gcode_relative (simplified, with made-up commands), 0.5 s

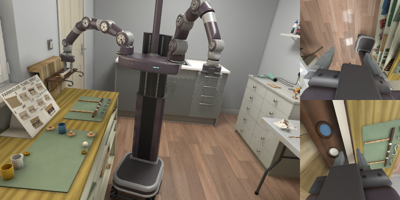R -15 -703 247, 1 0 -100, -26 97 0, 40. L 337 414 405, 0 0 -100, 0 -100 0, 94. Base. Camera 1524 352 739, -91 -20 -37, -25 96 10

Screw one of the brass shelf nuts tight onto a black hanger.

T1 G91 G1 X9.6 Y8.2 Z23.7 A0.0 B0.0 C2.0 S39.8
T2 G91 G1 X0.0 Y-0.4 Z0.1
